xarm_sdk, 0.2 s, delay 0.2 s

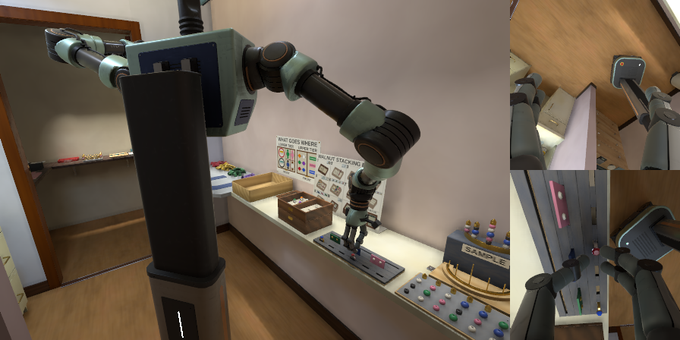R 221 -468 67, -4 3 -100, -76 65 5, 13, tips 0 -16 145, 12 14 147, -12 14 147. L 385 488 612, 0 0 -100, 0 -100 0, 126, tips 0 75 145, 12 -74 147, -12 -74 147. Base. Camera -590 -383 569, 91 31 -26, 31 -95 -5
right.set_servo_cartesian([221.5, -467.6, 67.5, 177.2, -0.1, -130.3])
right.set_gripper_position(84)
right.move_thumb(0.0, -15.5, 145.2)
right.move_index(11.5, 13.9, 146.8)
right.move_middle(-11.5, 14.2, 146.7)
left.set_servo_cartesian([384.7, 487.7, 612.3, 180.0, 0.1, 0.0])
left.set_gripper_position(850)
left.move_thumb(0.0, 75.1, 145.4)
left.move_index(11.5, -74.1, 146.5)
left.move_middle(-11.5, -74.1, 146.5)
base.move(0.0, 0.0, 0.0)

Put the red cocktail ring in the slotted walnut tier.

right.set_servo_cartesian([221.5, -466.2, 61.3, 177.2, -0.1, -130.3])
right.set_gripper_position(82)
right.move_thumb(0.0, -15.6, 145.2)
right.move_index(11.5, 14.0, 146.8)
right.move_middle(-11.5, 14.3, 146.6)
left.set_servo_cartesian([384.7, 487.7, 612.3, 179.9, 0.1, 0.0])
base.move(0.1, 0.0, 0.0)
